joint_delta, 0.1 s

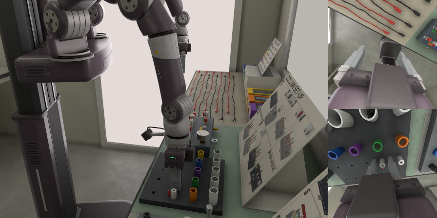R joints 36 47 49 69 1 14 -20, 364 -408 814, 1 0 -100, -28 -96 0, 32. L joints 5 31 24 98 0 26 -5, 444 219 984, 0 0 -100, 0 -100 0, 94. Torso joints 814. Base. Camera 294 -1039 1297, 5 92 -38, 100 -6 -1

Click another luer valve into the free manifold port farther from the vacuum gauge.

R499499499500500502501468 L500501500499500501500500
